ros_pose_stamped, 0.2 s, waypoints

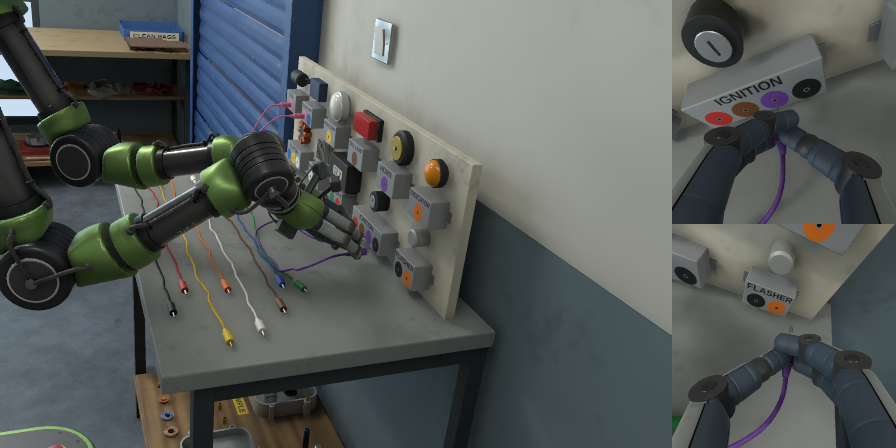R 641 -272 114, 82 -7 -57, 20 -89 40, 0, tips 0 -3 142, 12 1 144, -12 13 148. L 710 -105 52, 82 8 -57, -19 -90 -40, 0, tips 0 4 141, 12 3 144, -12 -12 147. Base. Camera 229 -1190 580, 35 85 -39, 93 -34 9
right_pose: {position: {x: 0.6413, y: -0.2723, z: 0.1137}, orientation: {x: 0.866, y: 0.185, z: 0.444, w: 0.136}}
right_gripper: {position: 0.0000}
right_thumb: {thumb_x: 0.0000, thumb_y: -0.0035, thumb_z: 0.1421}
right_index: {index_x: 0.0115, index_y: 0.0011, index_z: 0.1436}
right_middle: {middle_x: -0.0115, middle_y: 0.0129, middle_z: 0.1479}
left_pose: {position: {x: 0.7096, y: -0.1052, z: 0.0516}, orientation: {x: -0.868, y: 0.179, z: -0.443, w: 0.139}}
left_gripper: {position: 0.0000}
left_thumb: {thumb_x: 0.0000, thumb_y: 0.0039, thumb_z: 0.1412}
left_index: {index_x: 0.0115, index_y: 0.0032, index_z: 0.1435}
left_middle: {middle_x: -0.0115, middle_y: -0.0125, middle_z: 0.1469}
base: {forward: 0.0000, left: 0.0000, turn_left: 0.000}

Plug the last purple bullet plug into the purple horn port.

right_pose: {position: {x: 0.6412, y: -0.2719, z: 0.1141}, orientation: {x: 0.866, y: 0.185, z: 0.444, w: 0.136}}
right_gripper: {position: 0.0007}
right_thumb: {thumb_x: 0.0000, thumb_y: 0.0083, thumb_z: 0.1361}
right_index: {index_x: 0.0115, index_y: -0.0048, index_z: 0.1405}
right_middle: {middle_x: -0.0115, middle_y: -0.0046, middle_z: 0.1406}
left_pose: {position: {x: 0.7091, y: -0.1049, z: 0.0517}, orientation: {x: -0.868, y: 0.179, z: -0.443, w: 0.139}}
left_thumb: {thumb_x: 0.0000, thumb_y: -0.0044, thumb_z: 0.1369}
left_index: {index_x: 0.0115, index_y: 0.0094, index_z: 0.1398}
left_middle: {middle_x: -0.0115, middle_y: 0.0034, middle_z: 0.1398}
